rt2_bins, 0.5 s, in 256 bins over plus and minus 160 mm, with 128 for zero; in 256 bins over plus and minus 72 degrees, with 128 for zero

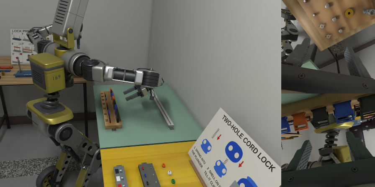R 280 -254 115, -73 52 -44, -58 -82 0, 70. L 381 410 223, 0 0 -100, 98 17 0, 70. Base. Camera -660 -1143 790, 69 57 -45, 66 -74 7

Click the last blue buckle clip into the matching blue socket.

0 185 148 146 124 123 128 93 128 128 128 128 128 128 94 128 128 128
